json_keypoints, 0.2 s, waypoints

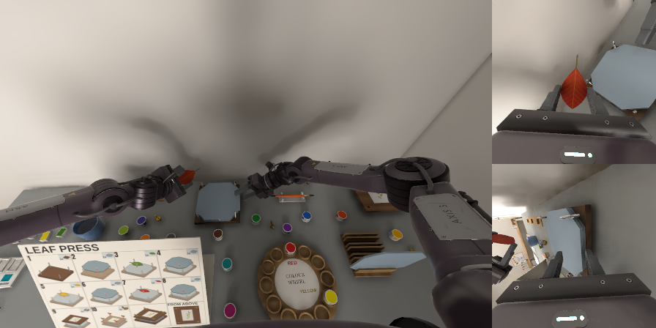R 558 -11 62, 1 79 -62, -1 -62 -79, 44. L 578 196 168, 74 -26 -63, -66 -48 -58, 51. Base. Camera 136 -4 711, 68 -4 -74, -6 -100 0
{"right": {"points": [556.9, -105.6, 136.6, 558.6, 8.4, 87.4, 557.8, -31.0, 37.3]}, "left": {"points": [489.3, 227.0, 243.4, 554.0, 179.3, 147.5, 601.1, 213.4, 188.8]}, "base": [0.0, 0.0, 0.000]}

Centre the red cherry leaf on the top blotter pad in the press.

{"right": {"points": [557.2, -101.8, 135.5, 558.9, 12.2, 86.4, 558.1, -27.2, 36.3]}, "left": {"points": [492.9, 223.3, 243.3, 551.7, 178.5, 142.4, 601.9, 199.8, 186.8]}, "base": [0.0, 0.1, 0.000]}
